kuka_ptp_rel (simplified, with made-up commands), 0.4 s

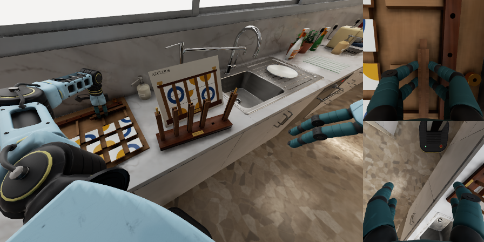R joints -37 135 68 110 -51 94 150, 380 -157 1243, 0 0 -100, 0 100 0, 112, tips 19 -66 131, 19 66 131, -19 66 131, -19 -66 131. L joints 103 88 -121 61 88 -82 -143, 307 700 960, -20 10 -97, 45 89 0, 13, tips 18 15 130, 19 -15 131, -19 -13 130, -19 13 130. Torso joints 771. Base. Head 32 49. Camera 120 43 1468, 56 34 -75, 52 -85 0

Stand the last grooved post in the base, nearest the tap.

L: PTP_REL {A1 1.04, A2 0.47, A3 1.04, A4 0.49, A5 -1.19, A6 -1.71, A7 0.00}
L: GRIP(0.0)
L: SET_ring({ring_x 0.0, ring_y 0.2, ring_z 1.4})
